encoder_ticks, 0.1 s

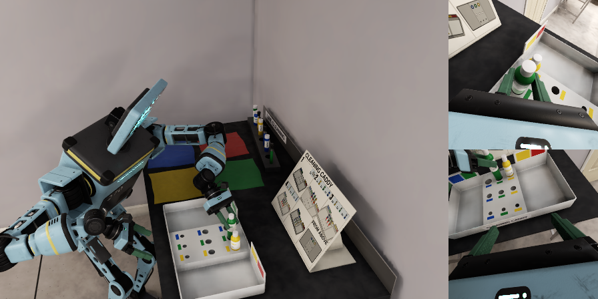R joints 128 87 -83 136 -91 50 -166, 468 -272 153, 61 48 -64, 62 -78 0, 110. L joints 130 23 -99 98 -135 56 -108, 659 2 112, 76 -31 -57, -38 -93 -1, 35. Torso joints 340. Base. Camera 1242 -1085 1216, -42 74 -53, 88 48 -2
3504,3036,1107,3590,1009,2614,162,110,3526,2307,924,3167,509,2684,819,35,340,0,0,2048

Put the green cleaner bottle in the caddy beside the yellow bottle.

3504,3036,1107,3590,1009,2614,162,110,3520,2307,922,3168,501,2682,823,0,340,0,0,2048
